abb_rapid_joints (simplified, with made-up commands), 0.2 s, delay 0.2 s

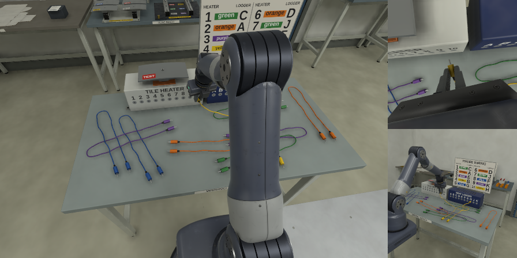R joints -1 41 75 6 45 -14, 642 39 93, 33 7 -94, 20 -98 0, 13. Torso joints 447. Base. Head -9 50. Camera 17 161 648, 63 -11 -77, -15 -99 1
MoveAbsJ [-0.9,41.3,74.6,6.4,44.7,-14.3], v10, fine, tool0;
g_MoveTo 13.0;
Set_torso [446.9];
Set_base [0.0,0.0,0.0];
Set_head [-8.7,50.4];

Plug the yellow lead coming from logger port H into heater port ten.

MoveAbsJ [-2.1,45.4,72.9,0.4,41.8,1.6], v150, fine, tool0;
g_MoveTo 0.4;
